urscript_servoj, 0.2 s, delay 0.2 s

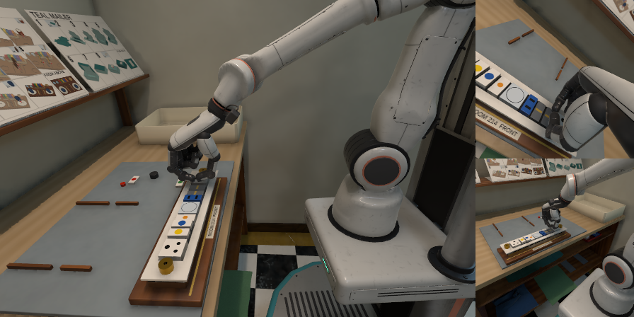R joints 13 -18 136 4 30 -25, 493 -57 82, 0 -1 -100, 100 -7 0, 0, tips 24 55 154, 26 76 156, 9 62 100, -14 57 89, -30 56 81. Torso joints 362. Base. Camera 371 519 429, 1 -90 -45, -100 2 -6
servoj([0.2240, -0.3217, 2.3794, 0.0700, 0.5221, -0.4425])
rq_move(255)
set_thumb([0.024, 0.055, 0.154])
set_index([0.026, 0.076, 0.156])
set_middle([0.009, 0.062, 0.100])
set_ring([-0.014, 0.057, 0.089])
set_little([-0.030, 0.056, 0.081])
set_torso([0.362])
set_base([0.000, 0.000, 0.0000])

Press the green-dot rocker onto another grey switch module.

servoj([0.3618, -0.2288, 2.2828, 0.4155, 0.6937, -1.1383])
rq_move(203)
set_thumb([0.023, 0.033, 0.156])
set_index([0.024, 0.101, 0.156])
set_middle([0.009, 0.062, 0.105])
set_ring([-0.014, 0.057, 0.093])
set_little([-0.030, 0.056, 0.085])
